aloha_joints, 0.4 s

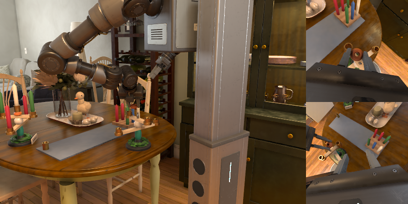R joints 63 40 -79 127 -53 -29 -88, 443 -77 327, 27 58 -76, 91 -42 0, 53. L joints 52 39 -122 131 25 -63 -125, 341 105 208, 47 -42 -78, -66 -75 0, 36. Torso joints 906. Base. Camera -740 749 525, 79 -56 -23, -58 -82 0
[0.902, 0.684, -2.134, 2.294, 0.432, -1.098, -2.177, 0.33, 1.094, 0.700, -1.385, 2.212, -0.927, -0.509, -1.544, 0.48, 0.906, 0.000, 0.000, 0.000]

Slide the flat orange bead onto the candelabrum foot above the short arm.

[0.686, 0.695, -2.057, 2.321, 0.707, -1.089, -2.586, 0.24, 1.094, 0.700, -1.384, 2.208, -0.926, -0.507, -1.548, 0.48, 0.906, 0.000, 0.000, 0.000]
